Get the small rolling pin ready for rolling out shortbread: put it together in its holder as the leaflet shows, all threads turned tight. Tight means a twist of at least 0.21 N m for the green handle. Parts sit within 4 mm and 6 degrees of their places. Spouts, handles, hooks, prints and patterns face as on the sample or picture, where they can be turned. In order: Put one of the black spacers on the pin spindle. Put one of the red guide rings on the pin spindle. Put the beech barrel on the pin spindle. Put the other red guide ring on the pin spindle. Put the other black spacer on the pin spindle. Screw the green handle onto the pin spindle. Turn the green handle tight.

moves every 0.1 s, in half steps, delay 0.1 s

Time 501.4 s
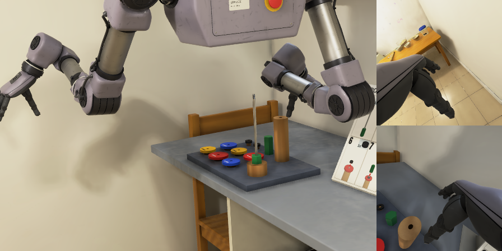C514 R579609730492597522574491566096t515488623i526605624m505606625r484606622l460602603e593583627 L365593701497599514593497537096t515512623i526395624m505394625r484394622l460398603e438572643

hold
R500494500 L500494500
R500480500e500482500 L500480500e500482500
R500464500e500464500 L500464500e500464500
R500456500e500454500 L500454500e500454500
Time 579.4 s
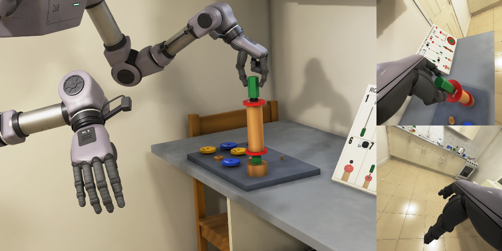C514 R459598526523597493507491401096t515488623i526605624m505606625r484606622l460602603e370572578 L541580700501600499400501504019t514478624i522431626m505457569r488459560l473462555e447571719

L496502499502396502500t501498500i500502500m500500507r500501507l500501506
L495502497502412502500t501495500i500505500r500501505l500500504
L496500499502436502500t500495500
L498500500502466502500t500495500i500504500
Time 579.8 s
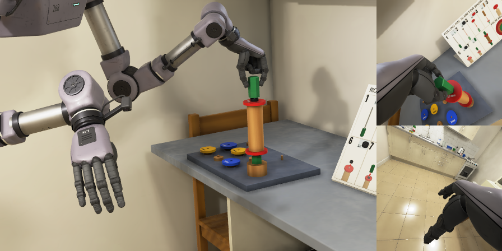C514 R459598526523597493507491401096t515488623i526605624m505606625r484606622l460602603e370572578 L540580700501600499413500450014t515474625i522434626m505457574r489460566l473463559e449575692

L500502500502492502500t500498499i500503499
L502502500502516502500t501494499i499507498m500500498r500500499l500500499
L502502500502540502500t502489497i499512496m500500497r500500497l500500497
L502500502500568500500t502487497i499512496m500500497
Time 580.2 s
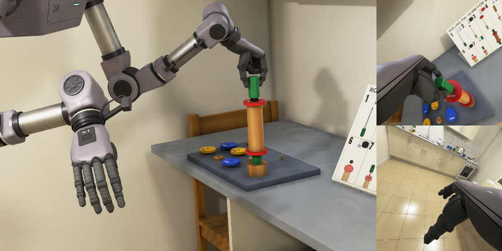C514 R459598526523597493507491401096t515488623i526605624m505606625r484606622l460602603e370572578 L541580700500600500406500466012t515474624i522436625m505457572r489460564l473463558e449575694

L502500502500592500500t502486496i499512496m500500497r500500497l500500497
L502500502500606500500m500500497r500500497l500500498
L502500498500612500500t501487497m500500497l500500498
L502500498498612500500m500500497r500500497l500500498
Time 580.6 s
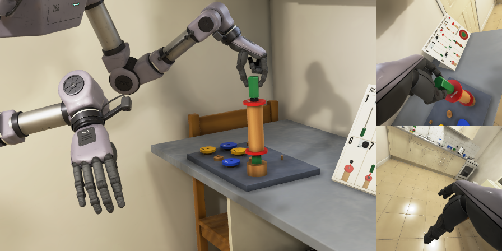C514 R459598526523597493507491401096t515488623i526605624m505606625r484606622l460602603e370572578 L541580700500600502405500531012t515473624i522436625m505457569r489460561l473463555e448569723

L502500498498614502500
L502500500498610502500t502487497m500500497r500499497l500499498
L502500498496610501500
L500500498496612501500m500500497r500499498l500499498
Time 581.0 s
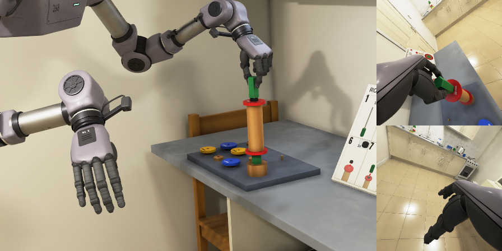C514 R459598526523597493507491401096t515488623i526605624m505606625r484606622l460602603e370572578 L541581699500600501457499590012t514473624i522436625m505457566r488459558l473462553e458557737

L500500498498604500500
L499500496498586500500
L500500498500564502500m500499499r500499499l500499499
L500500498500536502500
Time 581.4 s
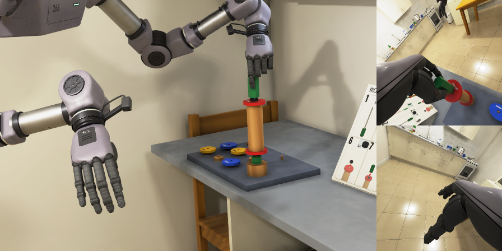C514 R459598526523597493507491401096t515488623i526605624m505606625r484606622l460602603e370572578 L541581699500600500518500598012t514473624i522436625m505456564r488459557l473461551e472555727

hold
hold
hold
Lt502490498i499509498r500499500l500499500
L500500500502496500500t501497499i500503499r500499500
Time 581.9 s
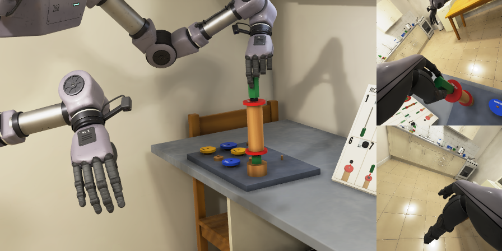C514 R459598526523597493507491401096t515488623i526605624m505606625r484606622l460602603e370572578 L541581698500600500524500597012t514473624i522436625m505456563r488458556l472460551e474555725

L500500502502482500500t500501500i500499500r500501500l500501500
L500500502500460500500r500501500l500501500
L501500504500430500500t500501500
L499502504500406500500i500499500
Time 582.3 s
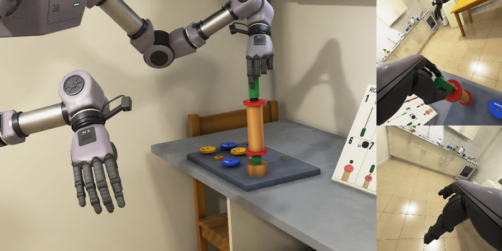C514 R459598526523597493507491401096t515488623i526605624m505606625r484606622l460602603e370572578 L541580699500600500504500600015t514475624i522434625m505456563r488458556l472461551e468556731

L499502504500392498500t500503500i500498500
L498500502500388498500t501502500
L498500500500388498500
L498500500500386498500i500499500m500500501r500500501l500500501
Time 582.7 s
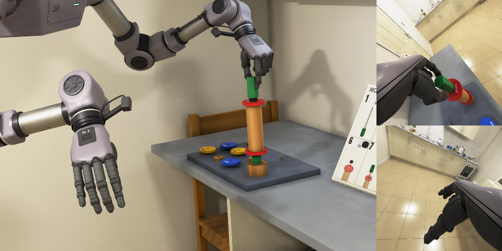C514 R459598526523597493507491401096t515488623i526605624m505606625r484606622l460602603e370572578 L541581699499600501433499574019t514477624i522432626m505456563r488458556l472461551e452561736

L498500500500384498500m500501503r500501502l500501502
L496500503500384498500i500499500m500500506r500501505l500501504
L496500501502386498500i500499500m500500506r500501505l500501505
L496500501502388502500t500499500m500500506r500501506l500501505
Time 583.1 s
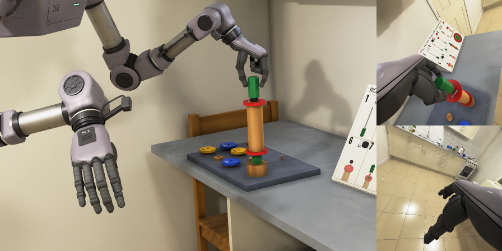C514 R459598526523597493507491401096t515488623i526605624m505606625r484606622l460602603e370572578 L541581700501600499400500492019t515478624i522431626m505456569r489459560l473462555e447574709

L495500497502386502500
L495500497502386502500m500500503r500500503l500500502
L495500497502390502500m500500502r500500502l500500502
L499498496502394502500t500499500i500502500m500500502r500500502
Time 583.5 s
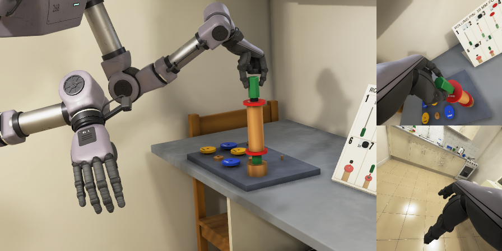C514 R459598526523597493507491401096t515488623i526605624m505606625r484606622l460602603e370572578 L540581700501600499438499422019t514477624i523430626m505456573r489460565l473462558e454573683

L499498496502410502500t501500500i500505500
L499500496502436502500
L498500498502464502500
L500500500500492502500t500494499i500503499m500500499r500500499
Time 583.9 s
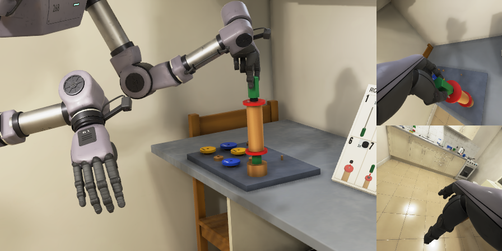C514 R459598526523597493507491401096t515488623i526605624m505606625r484606622l460602603e370572578 L540581699501600500481500402017t515477624i522435626m505456574r489460566l473462559e462569677

L500500500500518502500t500489498i499508497m500500497r500500497l500500498
L500500502500540502500t499500500i500500501m500500501r500500501l500500501
L500500502500570500500t500497500i499505499m500500501r500500501l500500499
L503502504500594500500t501492498i499510497m500500498r500499498l500499498
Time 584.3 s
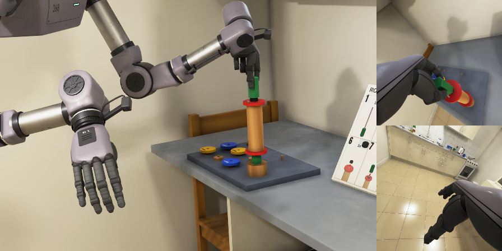C514 R459598526523597493507491401096t515488623i526605624m505606625r484606622l460602603e370572578 L540580699500600500464500407015t515475624i522435626m505456573r489460565l473463559e458571679

L500502502500608500500t502488497i499513495r500500497l500500497
L502500502500610500500i499511496m500500497r500500497
L502500502500614498500t501487497i499512496m500500497r500500497l500500498
L502500502500612498500m500500497l500500498
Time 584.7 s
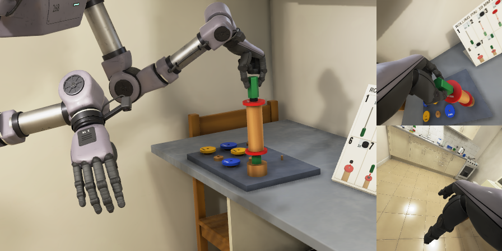C514 R459598526523597493507491401096t515488623i526605624m505606625r484606622l460602603e370572578 L541581700500600501405500468013t515475624i522437625m505456570r489460562l473462556e449575697

L502500500498616500500m500500497r500500497l500500498
L504500499498614500500t502487497m500500497r500499497l500499498
L502500498498612500500
L500500498498614500500m500500497r500499497l500499498
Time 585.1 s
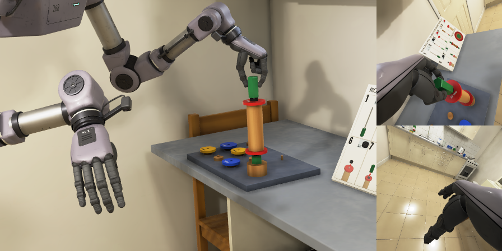C514 R459598526523597493507491401096t515488623i526605624m505606625r484606622l460602603e370572578 L541581700500600502408500540013t514475624i522437625m505456566r488459559l473462554e449565730

L502500498496612503500
L502500500496610503500
L502500498498610500500m500499498r500499499l500499499
L502500498498608500500
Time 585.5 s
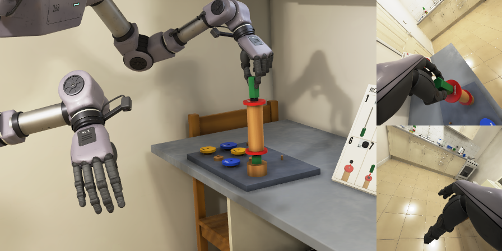C514 R459598526523597493507491401096t515488623i526605624m505606625r484606622l460602603e370572578 L541581699500600501465499594013t514475624i522437625m505456564r488458556l473461552e462556735

L501498496498590500500
L500498498498568502500
L498500500500538502500
L500498500
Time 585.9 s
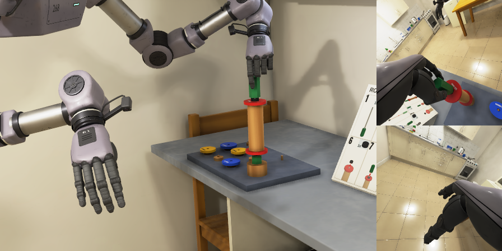C514 R459598526523597493507491401096t515488623i526605624m505606625r484606622l460602603e370572578 L541581698500600500523500597014t514475624i522437625m505455563r488457556l472460551e474555726

hold
hold
Lt502490498i499509497
L502500500500496500500t501497499i500503499
L502500500500480500500t500501500i500499500
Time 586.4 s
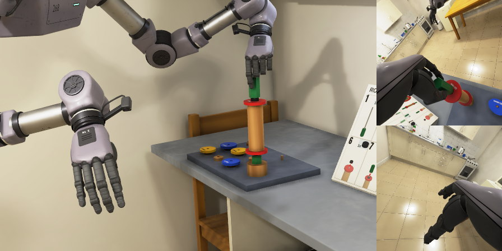C514 R459598526523597493507491401096t515488623i526605624m505606625r484606622l460602603e370572578 L541581698500600500524500597014t514475624i522437625m505455563r488457556l472460551e474555725

L500500502500460500500
L499500504500432500500t500501500i500499500
L499500504500406500500t500501500i500499500
L499500504500392500500t500502500i500498500
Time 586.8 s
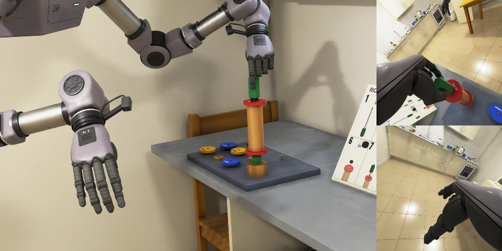C514 R459598526523597493507491401096t515488623i526605624m505606625r484606622l460602603e370572578 L541581699500600501477499597017t514477624i522434625m505455563r488457556l472460551e463556735

L498500502500386498500
L498500500500388498500
L498500500500386498500t500499500
L498500502500386498500i500498500m500501504r500501503l500501503
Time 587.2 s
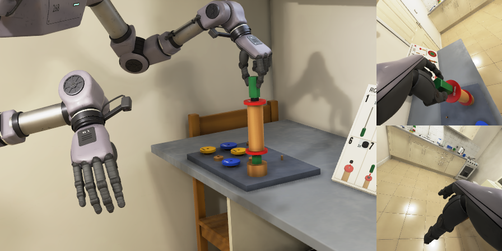C514 R459598526523597493507491401096t515488623i526605624m505606625r484606622l460602603e370572578 L541581699499600500418499558019t514478624i522433625m505455563r488457556l472460551e449565731

L496502503502386498500m500501506r500501505l500501504
L496502501502386500500i500498500m500500506r500503506l500502505
L494502499502384502500t501500500m500500506r500502506l500501504
L496500499502386502500i500499500r500501504l500501503
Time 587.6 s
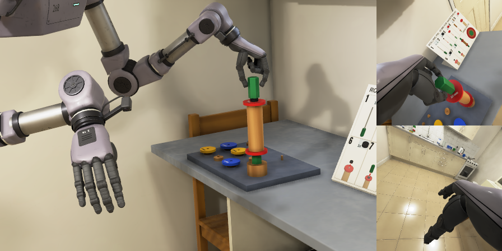C514 R459598526523597493507491401096t515488623i526605624m505606625r484606622l460602603e370572578 L541581700501600499402500480019t514477624i522431625m505456569r489460561l473462556e448575700

L495500497502384502500m500501503
L497500495502388502500m500500502r500500501
L497500495502392502500t500499500m500500502r500500502l500500501
L499500496502414502500t500496500i500503500m500500502
